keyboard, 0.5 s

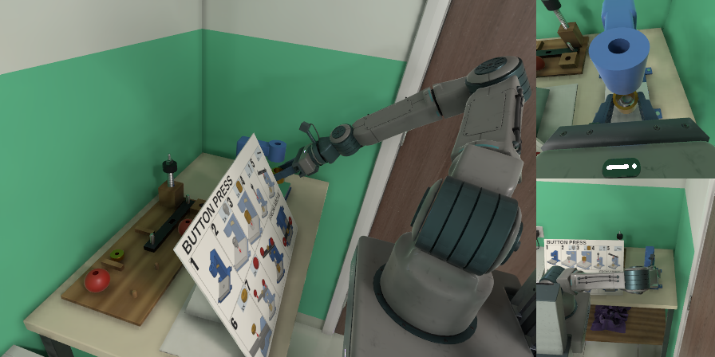R 90 507 862, -72 67 21, 27 -1 96, 41. Base. Camera 594, 6 52 85, 99 -11 0

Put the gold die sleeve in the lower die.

> a6 f1 w2 x40
